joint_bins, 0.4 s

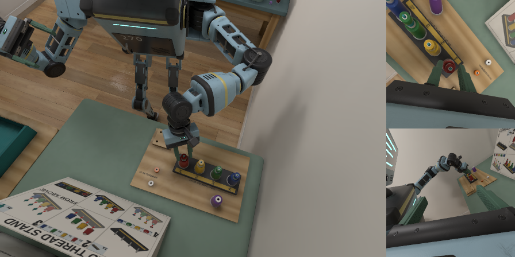R joints 55 33 27 131 -65 87 5, 381 -245 315, 26 96 -11, 89 -28 -36, 110. L joints 123 41 -90 96 -111 86 79, 619 241 112, 37 15 -92, 39 -92 0, 34. Torso joints 357. Base. Camera 860 259 778, -47 1 -88, -9 99 6

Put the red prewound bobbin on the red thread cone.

128 128 128 128 128 128 128 255 139 129 133 131 137 138 126 79 128 128 128 128
